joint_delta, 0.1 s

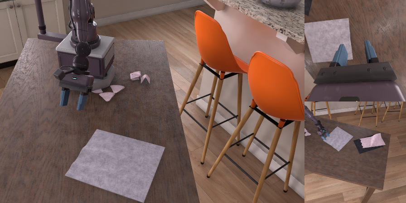R joints -21 25 1 124 -89 15 -71, 404 111 1111, 55 -6 -83, -5 -100 3, 48. Camera 1147 490 1787, -77 -12 -63, -20 98 6

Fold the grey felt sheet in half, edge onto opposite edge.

R481562509490253561779501
